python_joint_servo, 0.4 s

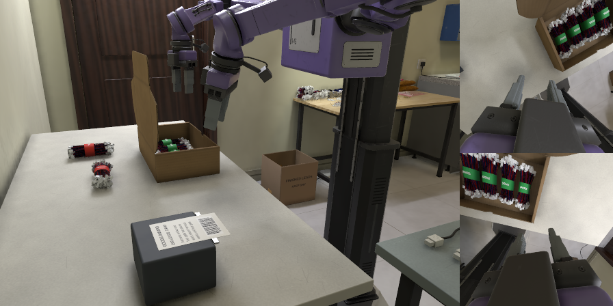R joints 105 55 68 115 -59 -90 51, 458 -200 194, 1 4 -100, 55 -84 -3, 49. L joints 108 67 62 127 -72 -72 49, 431 194 182, 15 -22 -96, -51 -85 11, 49. Torso joints 795. Base. Camera 591 975 379, -23 -91 -33, -97 24 0
right.servo_j([1.839, 0.968, 1.188, 2.006, -1.022, -1.572, 0.885])
right.gripper.move(0.049)
left.servo_j([1.891, 1.167, 1.081, 2.221, -1.258, -1.265, 0.859])
left.gripper.move(0.049)
torso.move(0.795)
base.move(0.000, 0.000, 0.000)

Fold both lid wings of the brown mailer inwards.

right.servo_j([1.859, 1.022, 1.305, 1.824, -0.845, -1.755, 0.235])
left.servo_j([1.831, 1.235, 1.201, 2.084, -1.037, -1.152, 0.069])
